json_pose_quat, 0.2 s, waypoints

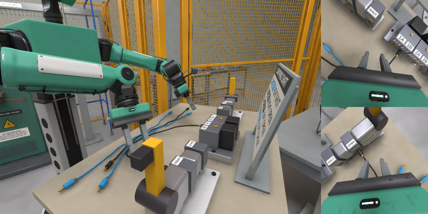R 642 -182 116, 43 -27 -86, -54 -84 -1, 33. L 661 231 116, 47 14 -87, 43 -90 8, 33. Camera 884 -474 352, -48 83 -30, 87 49 -5
{"right": {"position": [0.642, -0.182, 0.116], "rotation": [0.069, 0.926, -0.271, 0.254], "gripper": 0.033}, "left": {"position": [0.661, 0.231, 0.116], "rotation": [0.015, -0.941, -0.223, -0.252], "gripper": 0.033}}

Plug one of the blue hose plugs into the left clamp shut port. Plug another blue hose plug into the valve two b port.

{"right": {"position": [0.625, -0.191, 0.115], "rotation": [0.090, 0.902, -0.346, 0.243], "gripper": 0.036}, "left": {"position": [0.648, 0.258, 0.115], "rotation": [0.043, -0.921, -0.299, -0.245], "gripper": 0.036}}
